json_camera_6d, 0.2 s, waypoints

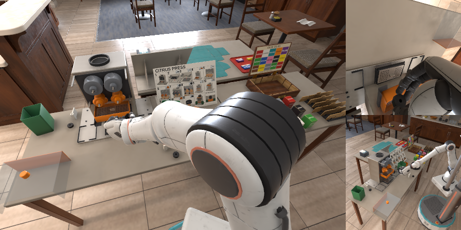R -224 15 818, -5 -51 86, -73 60 32, 24, tips 21 42 176, 34 89 178, 9 86 177, -15 61 79, -31 60 72. Base. Camera 827, 0 -67 -74
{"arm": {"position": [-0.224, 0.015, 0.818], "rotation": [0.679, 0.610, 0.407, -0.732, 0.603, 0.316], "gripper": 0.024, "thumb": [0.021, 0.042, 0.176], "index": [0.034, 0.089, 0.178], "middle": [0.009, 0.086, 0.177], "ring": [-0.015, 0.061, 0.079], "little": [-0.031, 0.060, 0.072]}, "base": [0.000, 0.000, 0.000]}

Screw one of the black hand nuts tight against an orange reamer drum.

{"arm": {"position": [-0.271, -0.025, 0.830], "rotation": [0.733, 0.325, 0.597, -0.637, 0.634, 0.438], "gripper": 0.009, "thumb": [0.024, 0.071, 0.167], "index": [0.031, 0.073, 0.172], "middle": [0.008, 0.073, 0.171], "ring": [-0.015, 0.062, 0.079], "little": [-0.030, 0.059, 0.073]}, "base": [0.000, 0.000, 0.000]}
